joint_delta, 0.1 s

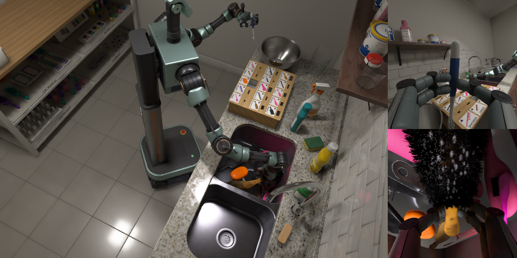R joints 11 51 59 46 -95 62, 357 -628 751, -25 2 -97, 7 -100 -4, 21, tips 0 -21 145, 12 21 146, -12 15 147. L joints 38 19 83 119 -83 18, 578 133 1206, 5 -97 23, -97 -10 -21, 7, tips 0 14 129, 12 -10 130, -12 -9 130. Torso joints 687. Base. Camera -247 -1060 2193, 21 51 -84, 94 -33 4

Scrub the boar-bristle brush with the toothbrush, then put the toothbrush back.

R500500500500500500485t500530485i500477491m500474488 L500500500500500500493t500485488i500510495m500510495 B500500500
